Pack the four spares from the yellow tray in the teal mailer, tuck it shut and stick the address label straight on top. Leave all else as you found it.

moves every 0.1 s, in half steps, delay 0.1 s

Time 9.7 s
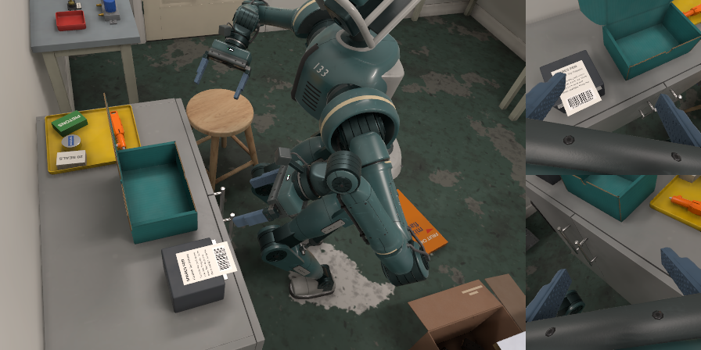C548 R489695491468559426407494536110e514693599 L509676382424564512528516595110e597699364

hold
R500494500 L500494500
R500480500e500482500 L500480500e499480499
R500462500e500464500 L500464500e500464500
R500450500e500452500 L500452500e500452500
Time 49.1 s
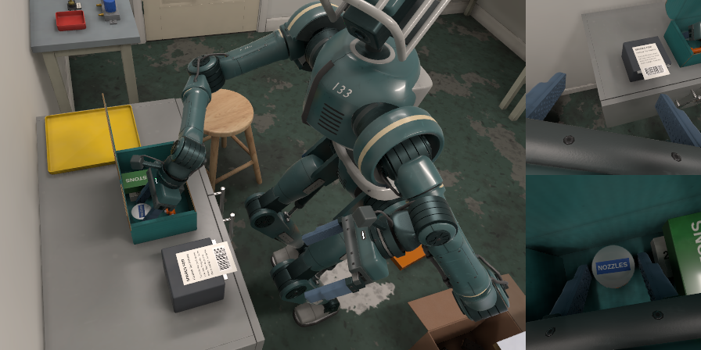C548 R450723403449584482467500595058e481679488 L535663340423564495506516599110e625686341

hold
Le492506497
Le476518496
Le463528494
Le459528496
L499500501e456528496
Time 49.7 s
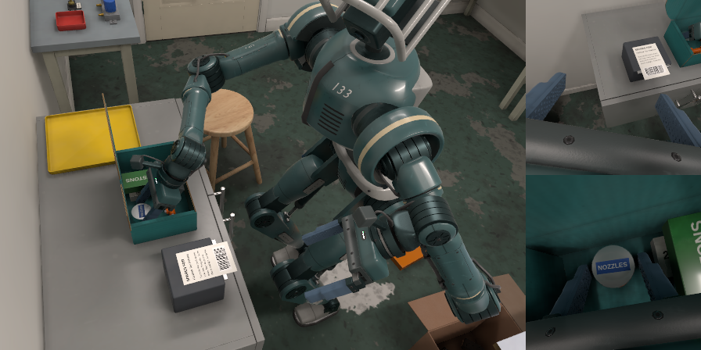C548 R450723403449584482467500595058e481679488 L535663340423564495506516599110e621689341

Le453528495
Le451526495
Le448526498
Le446524500
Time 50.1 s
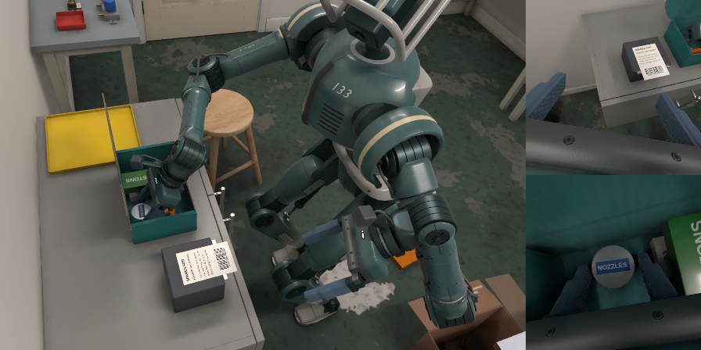C548 R450723403449584482467500595058e481679488 L535663340423564495506516599110e611695340

Le443522500
L499500501e443520500
Le462512501
hold
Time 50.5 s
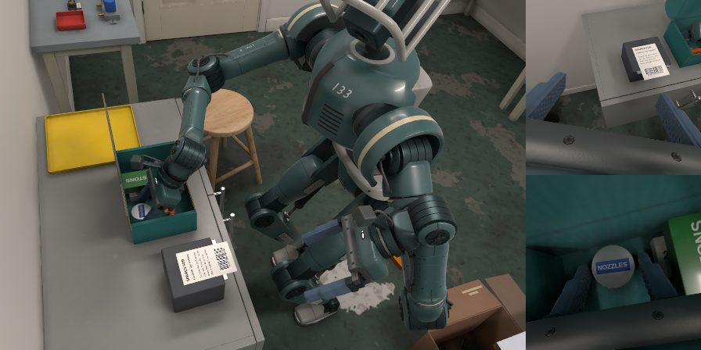C548 R450723403449584482467500595058e481679488 L535663340423564494506516599110e600700340

hold
hold
hold
R501458501 L465500515497514491460e528460478
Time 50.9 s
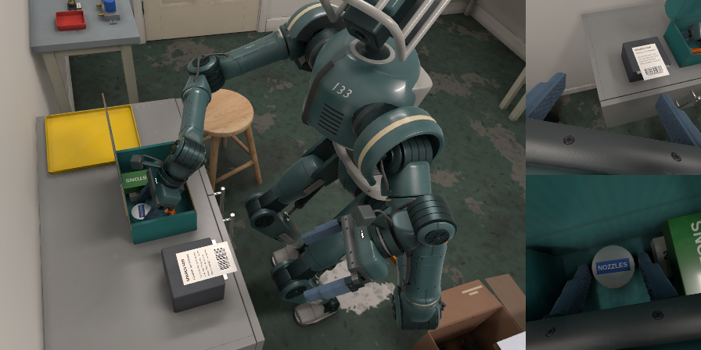C548 R450723403449584482467500595058e481679488 L535663340423564494506516599110e598700340

R506416503 L428502532492528483460e551410455
R507392507500496500500 L408504540490534479460e541374442
R507402513503492500500 L412504539490532482460
R503434511 L440504525494520489460e497414469
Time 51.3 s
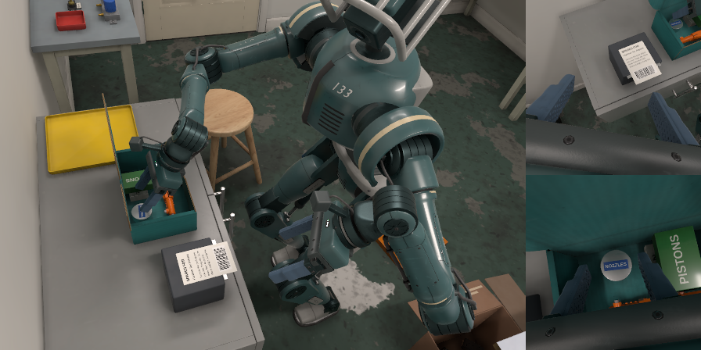C548 R451707404449584481466500594058e479673489 L520663346431572504526519595086e605685332

L479500510499508496460e480484491
R500498500500500500500 L496500501500502500460e467528501
L499500501500502500467e462536504
R499500501500498500472 L497500503e462534504
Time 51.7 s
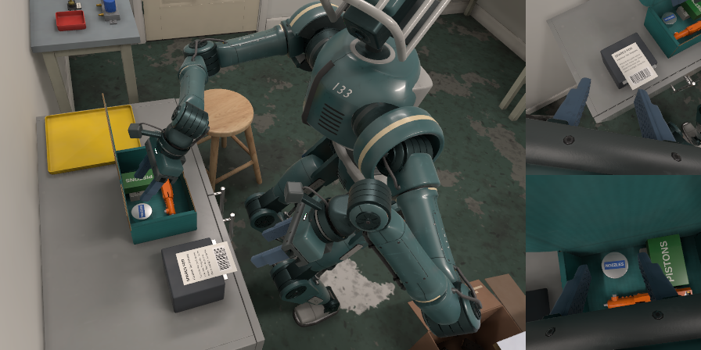C548 R451701405449584481464499593058e478668490 L516664348434575507532520593050e602676329

R500484514501490499500 L479500510499508496500e458504497
R500464531506478497500 L455502520494516491500e458464486
R500452542507472496500 L440500525493522487500e451448481
R501450550509468494500 L436502527493524484500e427460488
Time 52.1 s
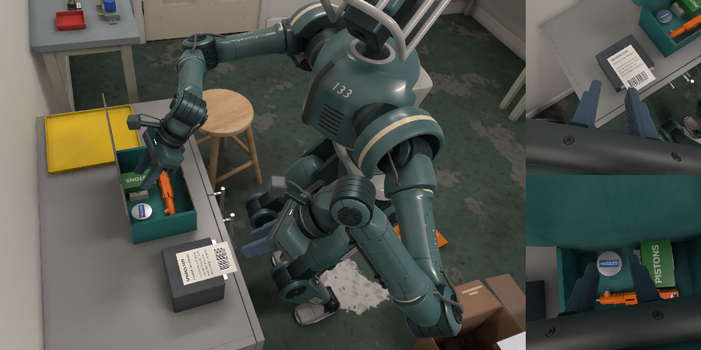C548 R451696409452585478455497589032e477667493 L510664351439578510541520589030e593677328

R501446552509464494500 L429502528493526484500e401476499
R498444558510460496500 L423502534492528483500e390476508
R497442562511458494500 L416502538490530482500e392464514
R495438564513454493500 L411502538489532480500e394450521
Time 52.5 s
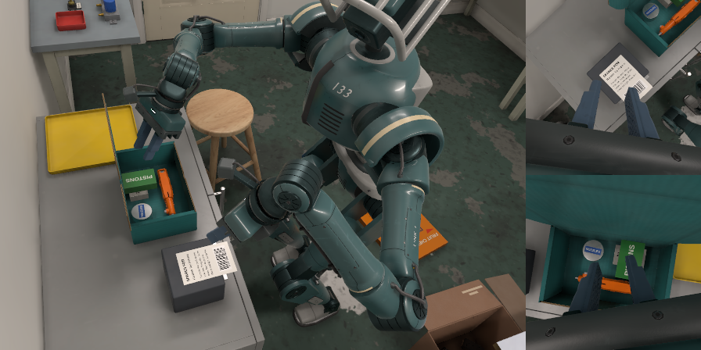C548 R451686419460588473435494576030e474661506 L497664356450585516557518580030e575670327

R488442562513450493500 L406504539489534477500e398438528
R481450558513450493500 L406504539490536479500e399430538
R476456552513450493500e500484520 L405502538490536479500e402426549
R470464546513452493500e501480516 L406502536489534480500e402424563
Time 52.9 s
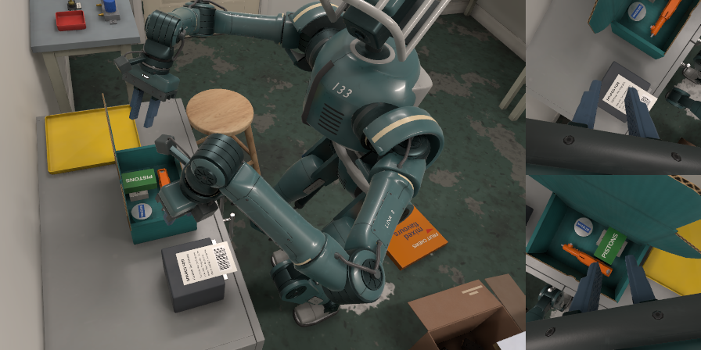C548 R448673434476592470411492545030e474655516 L475665365471593520579512560030e553658333

R464476538511452494500 L409502533489532480500e403434579
R460480534513454496500 L415504533490532482500e406442593
R455486528513454496500 L428522532493526484500e422462589
R449492525513452496500 L443540528494520489500
